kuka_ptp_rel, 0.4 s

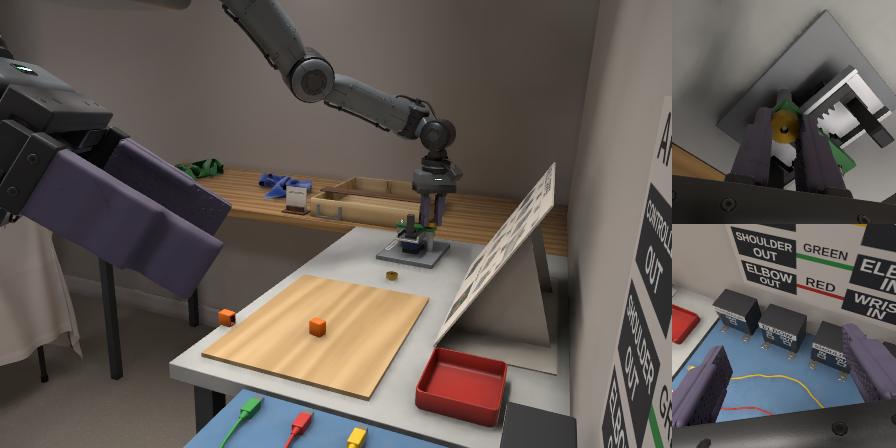R joints -21 117 -55 127 45 -5 -106, 374 -435 1178, 79 27 -55, 38 -92 9, 94. L joints 24 32 22 40 -51 -67 127, 453 589 913, 0 0 -100, -92 -38 0, 23. Torso joints 734. Base. Camera 506 -677 1263, -22 94 -28, 97 23 3

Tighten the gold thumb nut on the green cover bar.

R: PTP_REL {A1 -0.01, A2 0.01, A3 -0.06, A4 0.02, A5 0.04, A6 0.01, A7 -0.03}
L: PTP_REL {A1 3.23, A2 4.96, A3 -12.82, A4 -5.10, A5 -6.91, A6 9.98, A7 -33.73}
L: GRIP(0.1)
